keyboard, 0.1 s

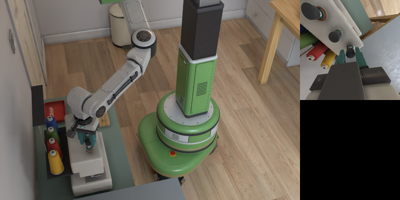R -240 1115 946, 1 100 0, 97 -1 -23, 34. Base. Camera 2128, 0 69 73, 100 0 0

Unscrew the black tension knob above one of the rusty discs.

> e1
